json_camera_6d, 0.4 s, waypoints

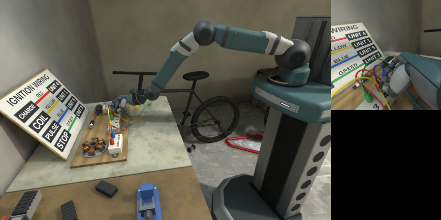R -277 6 960, -70 71 -9, -53 -43 73, 2, tips 17 34 106, 18 58 108, 6 45 63. Base. Camera 1327, -5 -88 -47
{"arm": {"position": [-0.277, 0.006, 0.960], "rotation": [-0.479, -0.559, -0.677, -0.530, -0.431, 0.731], "gripper": 0.002, "thumb": [0.017, 0.034, 0.106], "index": [0.018, 0.058, 0.108], "middle": [0.006, 0.045, 0.063]}, "base": [0.000, 0.000, 0.000]}

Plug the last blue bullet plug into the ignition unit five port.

{"arm": {"position": [-0.275, 0.017, 0.966], "rotation": [-0.478, -0.559, -0.677, -0.530, -0.431, 0.730], "gripper": 0.000, "thumb": [0.020, 0.052, 0.096], "index": [0.022, 0.041, 0.096], "middle": [0.006, 0.045, 0.063]}, "base": [0.000, 0.000, 0.000]}
